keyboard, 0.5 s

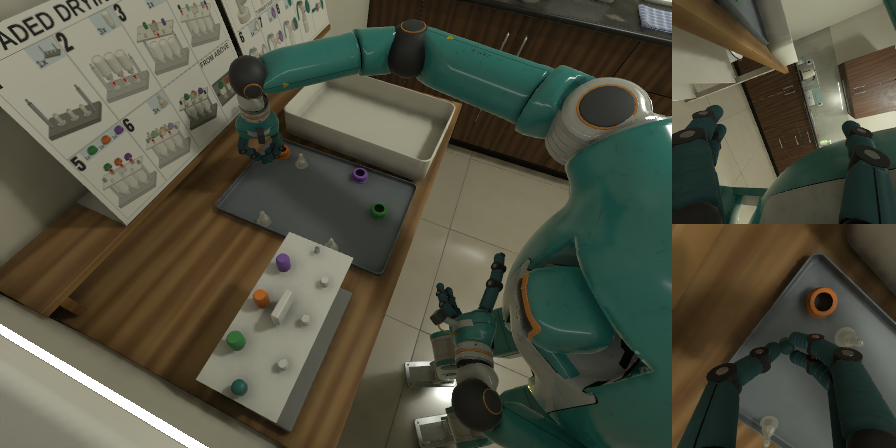R -156 567 592, -6 98 19, 95 0 31, 8, tips 0 -12 145, 12 14 146, -12 14 146. L 291 585 281, 23 12 97, 40 -92 2, 126, tips 0 75 145, 12 -74 147, -12 -74 147. Base. Camera 630, 3 82 57, 100 -4 0

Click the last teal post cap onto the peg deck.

R> d36 r59 s82 q18 x8
